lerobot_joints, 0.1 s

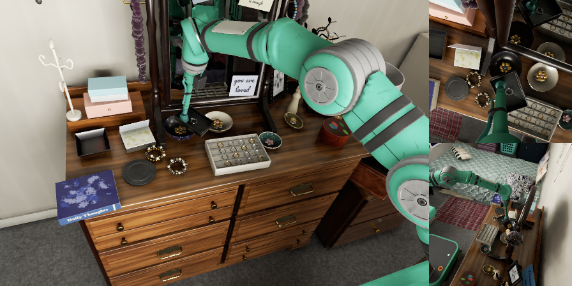R joints 71 48 15 47 -18 73 151, 316 -717 109, 8 -13 -99, -89 -45 -1, 0. Torso joints 539. Camera 505 -9 739, -28 -65 -71, -95 31 9
{"j1.pos": 71.1, "j2.pos": 47.9, "j3.pos": 14.8, "j4.pos": 46.5, "j5.pos": -18.3, "j6.pos": 73.0, "j7.pos": 151.1, "grip.pos": 0, "t1.pos": 539.0}

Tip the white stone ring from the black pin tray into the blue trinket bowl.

{"j1.pos": 71.1, "j2.pos": 47.6, "j3.pos": 15.1, "j4.pos": 46.8, "j5.pos": -17.9, "j6.pos": 72.5, "j7.pos": 151.2, "grip.pos": 0, "t1.pos": 539.1}
